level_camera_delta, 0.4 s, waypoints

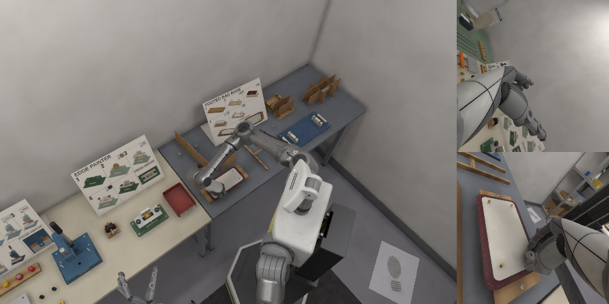R 6 1689 819, 0 100 0, 99 0 -12, 25, tips 15 30 134, 25 71 135, 6 71 135, -11 43 71. L -271 1247 280, -19 -17 97, 98 -2 19, 104, tips 9 10 133, 25 -112 135, 7 -113 135, -11 -113 131. Base. Camera 1735, 4 84 54, 100 -4 0

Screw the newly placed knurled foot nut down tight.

R499500499500500500490t501505500i500497500m500494500r500500500 L500500499500500500500 B500500500
